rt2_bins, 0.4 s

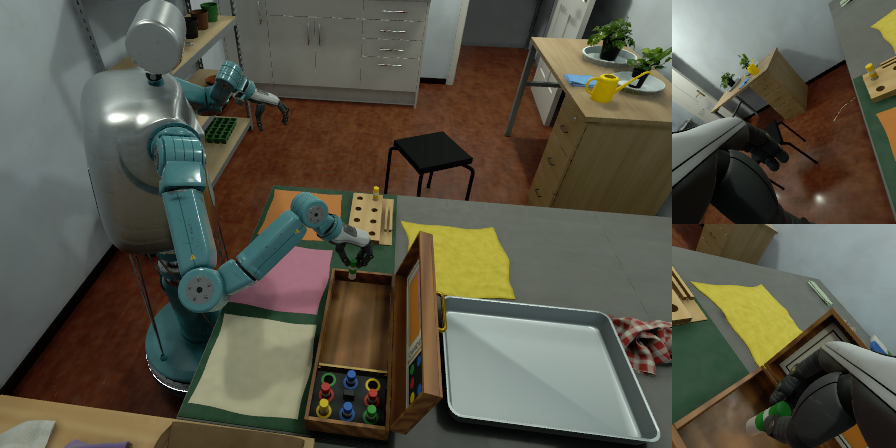R 404 -470 149, 1 0 -100, 95 -32 1, 10, tips 15 34 124, 22 58 125, 4 60 125. L 426 173 227, 9 0 -100, -100 4 -9, 70, tips 15 -4 125, 21 -89 126, 4 -89 125. Base. Camera 32 -1121 927, 34 68 -66, 90 -44 0

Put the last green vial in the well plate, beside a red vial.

0 81 77 128 128 128 128 255 128 128 128 128 128 128 128 128 128 128 128 128 128 128 128 69 128 128 128 128 128 128 128 128 128 128 128 128
